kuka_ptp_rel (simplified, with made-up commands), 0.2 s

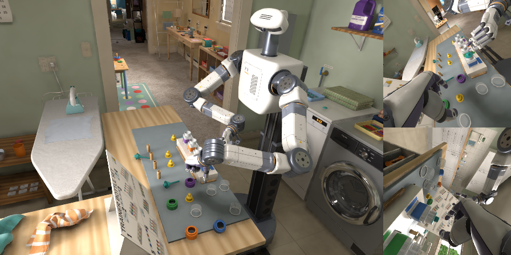R joints 55 5 -114 116 -27 -89 18, 389 119 155, 93 -15 -35, 16 99 2, 15, tips 15 26 124, 15 68 126, 7 44 65, -10 41 58, -22 41 52. L joints 34 49 -23 89 89 -90 -57, 516 303 182, -6 -2 -100, -21 98 0, 36, tips 15 -11 125, 15 -82 126, 6 -43 74, -10 -40 66, -21 -39 59. Torso joints 830. Base. Camera 850 1027 866, -32 -80 -50, -94 35 4

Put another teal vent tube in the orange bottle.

R: PTP_REL {A1 2.69, A2 8.60, A3 2.17, A4 9.02, A5 5.68, A6 2.23, A7 1.27}
R: GRIP(15.9)
R: SET_middle({middle_x -0.5, middle_y -0.5, middle_z 1.7})
R: SET_ring({ring_x 0.0, ring_y -0.3, ring_z 2.0})
R: SET_little({little_x 0.4, little_y -0.4, little_z 1.9})
L: PTP_REL {A1 3.41, A2 -6.22, A3 -3.91, A4 -5.97, A5 -4.02, A6 1.57, A7 0.44}
L: GRIP(23.6)
L: SET_thumb({thumb_x 0.0, thumb_y -4.3, thumb_z 0.1})
L: SET_index({index_x 0.0, index_y 7.3, index_z 0.0})
SET_torso({t1 1.0})
